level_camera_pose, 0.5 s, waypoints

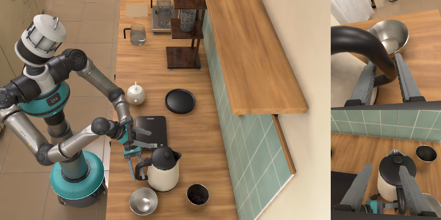R -22 1081 685, 79 60 14, 12 7 -99, 50. L -66 1294 613, 25 57 -78, -97 17 -19, 32. Camera 1386, 4 79 62, 100 -4 0
R495770421579560514512507401050 L484823403525557422403517481032

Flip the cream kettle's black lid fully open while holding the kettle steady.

R506783418571571503505499400050 L484823403527550418407491464000
